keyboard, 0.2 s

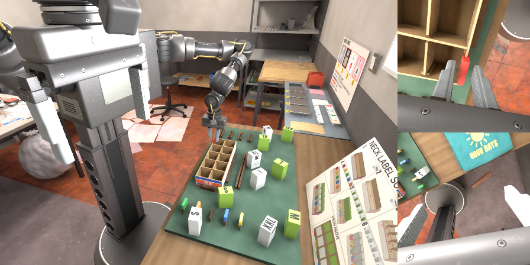R -117 135 241, 0 100 0, -52 0 -85, 110. L 68 570 898, 0 100 0, -94 0 33, 24. Base. Camera 648, -1 51 86, 100 1 0

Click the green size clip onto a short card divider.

L> r8
